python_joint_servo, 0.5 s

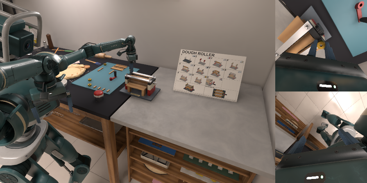R joints 152 40 -105 140 -37 76 -36, 199 -120 1133, 0 -1 -100, -84 -54 1, 110. L joints 86 65 -70 72 -97 104 -163, 491 490 1040, 1 0 -100, -19 98 0, 25. Torso joints 404. Base. Camera 510 -673 1573, 2 85 -52, 100 -2 0
right.servo_j([2.659, 0.697, -1.825, 2.442, -0.653, 1.334, -0.625])
right.gripper.move(0.110)
left.servo_j([1.495, 1.131, -1.220, 1.261, -1.692, 1.823, -2.844])
left.gripper.move(0.025)
torso.move(0.404)
base.move(0.000, 0.000, 0.000)

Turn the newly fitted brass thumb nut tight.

left.servo_j([1.496, 1.129, -1.223, 1.262, -1.699, 1.827, -2.842])
left.gripper.move(0.036)
